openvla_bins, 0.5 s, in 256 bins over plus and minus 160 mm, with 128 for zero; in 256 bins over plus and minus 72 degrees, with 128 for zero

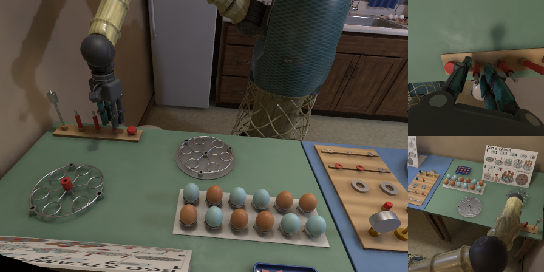R -310 -57 797, -6 78 62, -92 -29 27, 30. Base. Camera 541, 6 -78 -62

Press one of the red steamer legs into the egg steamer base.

128 128 128 128 128 128 0 128 128 128
